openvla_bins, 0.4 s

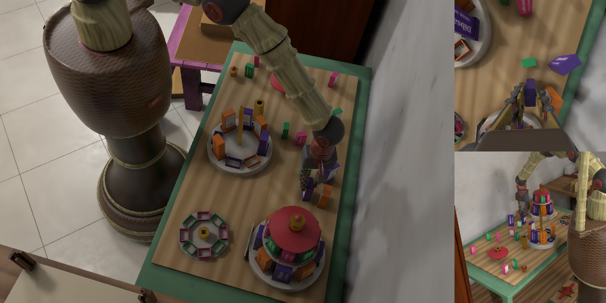R 259 97 1284, -1 54 84, 100 2 -1, 23. Base. Camera 1986, 0 -54 -84

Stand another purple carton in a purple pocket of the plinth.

120 117 118 128 137 141 42 128 128 128
